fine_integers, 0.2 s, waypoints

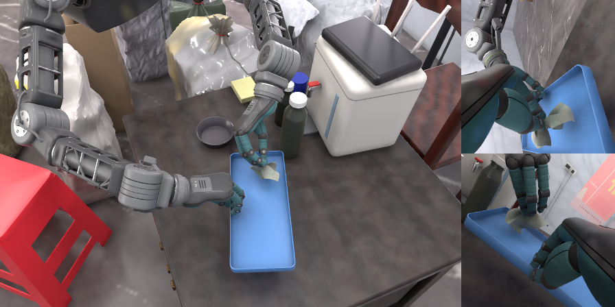R 674 -318 122, 26 30 -92, 59 70 40, 0, tips 16 40 124, 21 53 126, 5 52 124, -12 49 121. L 675 -213 169, 59 -27 -76, 43 90 2, 0, tips 10 -38 125, 17 -50 125, 5 -50 126, -13 -47 122. Base. Camera 960 -677 879, -38 49 -79, 79 62 0
67363,-31770,12176,10048,27632,5687,0,1584,4032,12397,2052,5337,12588,457,5183,12427,-1181,4888,12120,67459,-21327,16872,5513,23781,-1835,0,1048,-3822,12517,1734,-5000,12522,497,-4991,12628,-1250,-4679,12198,0,0,0

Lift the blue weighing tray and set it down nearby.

67362,-31781,12204,10040,27619,5706,0,1530,6677,11177,1941,3393,11683,485,4723,12196,-1133,4471,11962,67758,-21220,14773,5510,23773,-1828,14,1730,-6426,11524,1900,-3451,11864,505,-4136,12165,-1248,-4752,12196,-1,0,1
